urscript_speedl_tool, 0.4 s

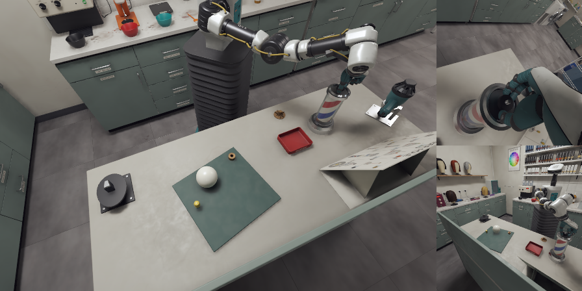R 492 591 687, 0 100 1, 63 0 78, 26, tips 15 27 125, 24 69 125, 6 67 125, -9 41 66, -21 39 59. Base. Camera 841, -3 82 57, 100 4 0

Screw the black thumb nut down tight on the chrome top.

speedl(in_tool([0.003, -0.001, 0.000, -0.01, 0.00, 1.05]), a=5)
rq_move(236)
set_thumb([0.004, 0.025, -0.008])
set_index([-0.003, -0.018, -0.002])
set_middle([0.000, -0.008, -0.004])
set_ring([0.000, 0.000, -0.008])
set_little([0.002, 0.000, -0.008])
set_base([0.000, 0.000, 0.000])
